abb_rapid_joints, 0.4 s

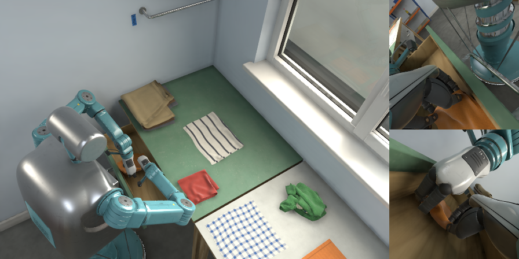R joints 60 26 -92 99 27 -24 20, 428 62 717, 19 27 -94, 27 91 31, 1, tips 16 38 123, 21 54 124, 4 56 124. L joints 90 30 -119 113 -108 44 161, 345 88 717, 8 27 -96, 26 92 29, 1, tips 15 -39 123, 21 -55 125, 4 -55 125. Torso joints 238. Base. Camera -113 -735 2218, 48 40 -78, 67 -74 3
T_ROB_R: MoveAbsJ [60.1,26.1,-92.5,99.0,27.0,-23.7,19.9], vmax, fine, tool0;
T_ROB_R: g_MoveTo 1.5;
T_ROB_R: Set_thumb [16.1,38.4,123.1];
T_ROB_R: Set_index [20.8,54.0,124.3];
T_ROB_R: Set_middle [3.9,55.8,124.3];
T_ROB_L: MoveAbsJ [89.5,30.4,-118.8,113.4,-107.8,43.8,161.1], vmax, fine, tool0;
T_ROB_L: g_MoveTo 1.2;
T_ROB_L: Set_thumb [14.8,-39.2,123.3];
T_ROB_L: Set_index [21.2,-55.3,124.8];
T_ROB_L: Set_middle [3.8,-55.4,124.5];
Set_torso [237.9];
Set_base [0.0,0.0,0.0];

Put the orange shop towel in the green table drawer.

T_ROB_R: MoveAbsJ [59.1,26.4,-93.0,97.9,26.1,-23.0,19.4], vmax, fine, tool0;
T_ROB_R: g_MoveTo 0.0;
T_ROB_R: Set_thumb [16.2,47.3,120.1];
T_ROB_R: Set_index [20.4,48.3,122.2];
T_ROB_R: Set_middle [4.1,52.9,123.0];
T_ROB_L: MoveAbsJ [85.2,29.2,-116.0,111.3,-110.3,46.3,161.4], vmax, fine, tool0;
T_ROB_L: g_MoveTo 0.0;
T_ROB_L: Set_thumb [16.7,-49.1,119.4];
T_ROB_L: Set_index [20.9,-48.5,122.6];
T_ROB_L: Set_middle [4.1,-52.6,123.7];
Set_torso [239.0];
